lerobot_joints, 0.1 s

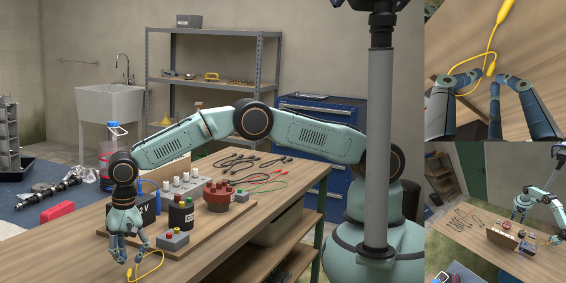R joints -41 63 51 -6 63 16, 510 439 896, 2 -3 -100, 89 46 0, 20, tips 0 -34 146, 9 5 147, -8 4 147. Torso joints 311. Base. Camera -249 1279 1491, 50 -83 -24, -85 -52 3
{"j1.pos": -40.8, "j2.pos": 62.8, "j3.pos": 50.7, "j4.pos": -5.8, "j5.pos": 63.2, "j6.pos": 16.0, "grip.pos": 14, "thumb_x.pos": 0.0, "thumb_y.pos": -34.2, "thumb_z.pos": 146.5, "index_x.pos": 8.9, "index_y.pos": 4.5, "index_z.pos": 147.1, "middle_x.pos": -8.5, "middle_y.pos": 4.5, "middle_z.pos": 146.5, "t1.pos": 310.7, "forward.pos": 0.0, "left.pos": 0.0, "turn_left.pos": 0.0}

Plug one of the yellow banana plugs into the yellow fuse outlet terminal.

{"j1.pos": -40.8, "j2.pos": 62.8, "j3.pos": 50.7, "j4.pos": -5.7, "j5.pos": 63.1, "j6.pos": 16.1, "grip.pos": 14, "thumb_x.pos": 0.0, "thumb_y.pos": -34.1, "thumb_z.pos": 146.5, "index_x.pos": 8.8, "index_y.pos": 4.5, "index_z.pos": 147.1, "middle_x.pos": -8.5, "middle_y.pos": 4.1, "middle_z.pos": 146.0, "t1.pos": 310.7, "forward.pos": 0.0, "left.pos": 0.2, "turn_left.pos": 0.0}
